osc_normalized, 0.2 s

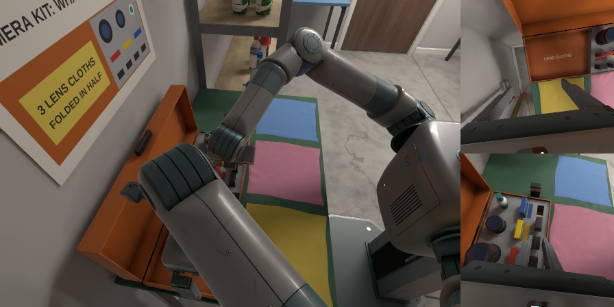R 611 -73 872, 0 -50 -87, -100 0 1, 26. L 622 284 1019, 0 0 -100, 0 -100 0, 128. Base. Camera 535 423 1503, 12 -64 -76, -99 -16 -2

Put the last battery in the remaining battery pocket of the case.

[0.002, -0.017, 0.118, 0.007, 0.013, 0.042, 0.48, 0.000, 0.000, 0.000, 0.000, 0.000, 0.000, -1.00, 0.000, 0.000, 0.000]
